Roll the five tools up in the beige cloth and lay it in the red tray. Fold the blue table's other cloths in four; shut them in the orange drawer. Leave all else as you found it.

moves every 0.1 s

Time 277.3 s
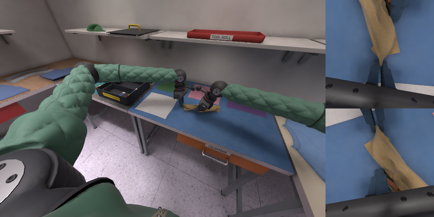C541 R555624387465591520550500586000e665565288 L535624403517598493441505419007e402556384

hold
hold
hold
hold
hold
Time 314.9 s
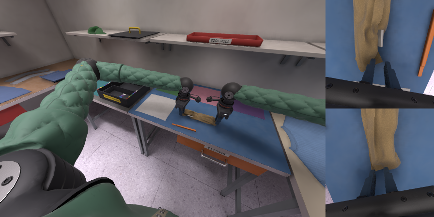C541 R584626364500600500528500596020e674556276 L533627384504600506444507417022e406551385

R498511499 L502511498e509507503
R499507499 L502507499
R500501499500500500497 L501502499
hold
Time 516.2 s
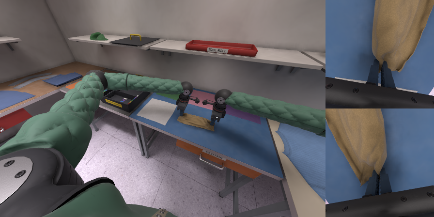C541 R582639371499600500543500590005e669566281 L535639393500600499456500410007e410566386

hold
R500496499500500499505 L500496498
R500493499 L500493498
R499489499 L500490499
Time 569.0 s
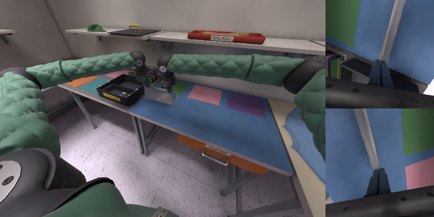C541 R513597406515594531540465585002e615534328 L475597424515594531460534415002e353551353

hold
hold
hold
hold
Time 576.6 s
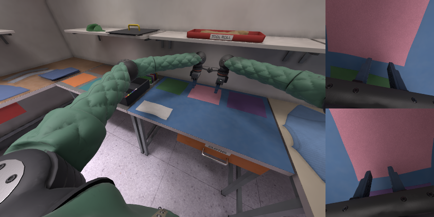C541 R604613432499600499544501590038e644549310 L566613451500600499455499411038e451554391

R521500519 L521501520
R514500513 L514500513
R507499505 L506498506
hold
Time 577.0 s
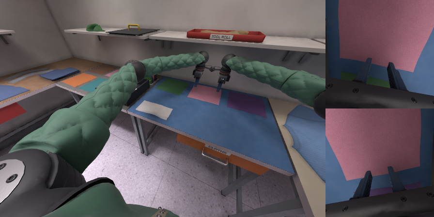C541 R609613437499600500544500590038e640550313 L571613456500600500455500411038e461555390

hold
R499498500
L500499499
hold
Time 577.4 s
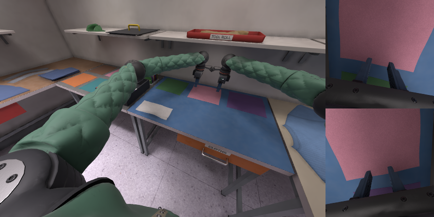C541 R609613437500600500544500590038e640550313 L571613456500600500455500411038e461555390

hold
hold
R499498499 L499498499
hold
hold
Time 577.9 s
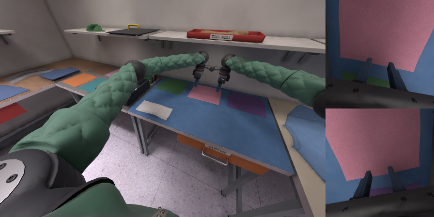C541 R609613437500600500544500590038e640550313 L571613456500600500455500411038e461555390

hold
R499502498 L500502498e514504499
R499507498 L500507498
R500511498 L500511498
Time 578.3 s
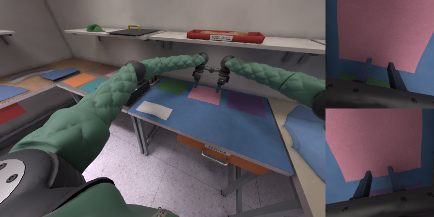C541 R609616437500600500544500590038e640552313 L571616456500600500455500411038e461556390

R500514498 L500515498500499500500
R500516498e491513506 L500516498
R500516498e490511507 L500515498
R500514498e490512507 L499513499
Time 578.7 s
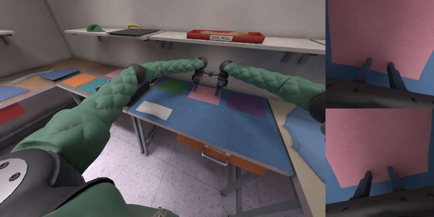C541 R609624437500600500544500590038e640555313 L571624455500600500456500410038e461560390

R499512498e490515507 L499512499
R500509499 L499510499
R500505500 L500505499
L500502499
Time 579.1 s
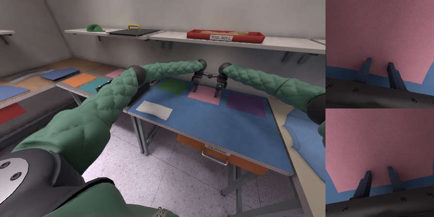C541 R609627437500600500544500590038e640557313 L571627456500600500456500410038e462562390

hold
hold
R500502499500500500496 L500502499500500500493
hold
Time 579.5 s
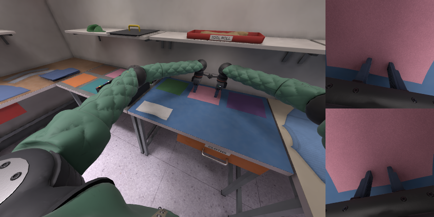C541 R609627437500600500544500590035e640557314 L571627456500600500456500410038e462562390

R500502499500500500496
hold
hold
hold
R500502498500500500496 L500502499500500500494
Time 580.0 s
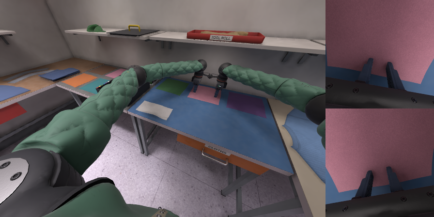C541 R609627437500600500544500590029e639557314 L571627456500600500456500410027e462562390

hold
R500502499500500500497
hold
R500502499500500500496 L500502499500500500494
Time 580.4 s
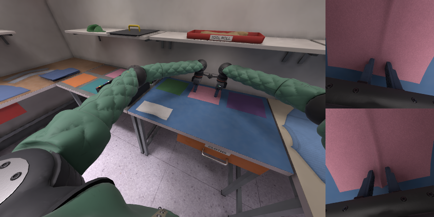C541 R609627437500600500544500590024e639557314 L571627456500600500456500410021e462562390

hold
R500502498500500500497
hold
R500502498500500500496 L500502499500500500494
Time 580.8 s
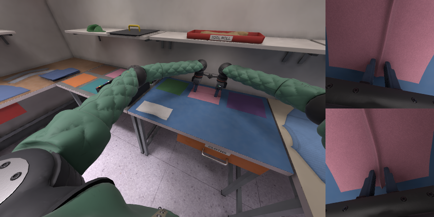C541 R609627437500600500544500590018e639557314 L571627456500600500456500410016e463562390

hold
R500502499500500500497
hold
R500502499500500500496 L499502499500500500494
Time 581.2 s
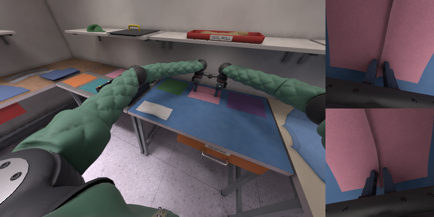C541 R609627437500600500544500590012e639557314 L571627456500600500456500410011e463562390

hold
R500502498500500500497
hold
R500502498500500500497 L499502499500499500496
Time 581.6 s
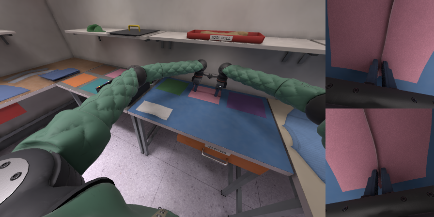C541 R609627437500600500544500590003e639557314 L571626456500600500456500410005e462562390

hold
R501502499500500500505 L499502499500500500503
hold
R500502498500500500497 L499502499500500500495
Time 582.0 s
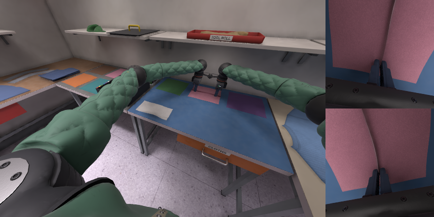C541 R609627437500600500544500590005e639557314 L571626456500600500456500410005e462562390

R500502498500500500497
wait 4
R500502499500500500505
hold
hold
R500495498502500499500 L499496498501500499500
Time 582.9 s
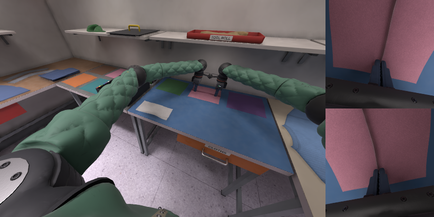C541 R609627437500600500544500590002e639557314 L571626456500600500456500410002e462562390

R500488496504500498500 L498489496503500499500
R499479495506500498500 L498479495505500498500
R497472494507500497500e505490495 L498471494507500497500e492488501
R497471492507500496500e506486494 L496471492508500496500
